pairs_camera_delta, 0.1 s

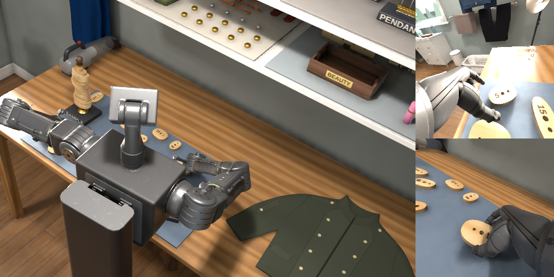R -105 122 2117, -48 51 71, 36 -62 69, 34, tips 13 7 104, 13 70 105, 6 38 53, -8 35 48, -18 34 43. L -694 -19 2106, -9 26 96, 99 9 6, 45, tips 13 1 105, 13 -78 105, 5 -36 62, -8 -34 55, -18 -33 50. Base. Camera 1596, 11 -71 -70

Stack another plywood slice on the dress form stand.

R: position x=-11 y=-31 z=-29 rotation rx=+0.3 ry=-2.5 rz=-2.5 grip=-16 thumb thumb_x=+1 thumb_y=+19 thumb_z=-2 index index_x=+1 index_y=-19 index_z=-2 middle middle_x=+0 middle_y=+0 middle_z=+0 ring ring_x=+0 ring_y=+1 ring_z=+0 little little_x=+0 little_y=+0 little_z=+0 | L: position x=+0 y=+0 z=-1 grip=+1 thumb thumb_x=+0 thumb_y=+0 thumb_z=+0 index index_x=+0 index_y=+0 index_z=+0 middle middle_x=+0 middle_y=+0 middle_z=-1 ring ring_x=+0 ring_y=+0 ring_z=+0 little little_x=+0 little_y=+0 little_z=+0
